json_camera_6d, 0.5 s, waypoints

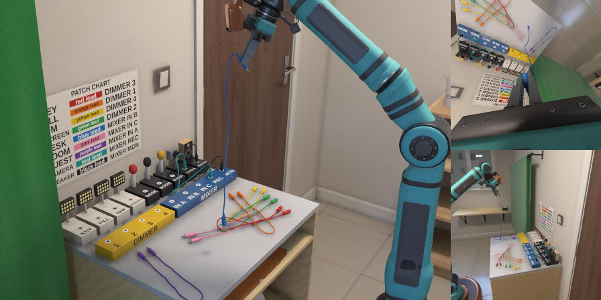R 53 -244 1444, -42 85 32, 12 41 -90, 11. Camera 949, 2 -91 -41
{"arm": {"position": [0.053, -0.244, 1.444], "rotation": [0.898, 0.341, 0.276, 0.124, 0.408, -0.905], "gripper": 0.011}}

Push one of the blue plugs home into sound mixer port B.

{"arm": {"position": [0.054, -0.244, 1.444], "rotation": [0.898, 0.341, 0.276, 0.124, 0.407, -0.905], "gripper": 0.000}}
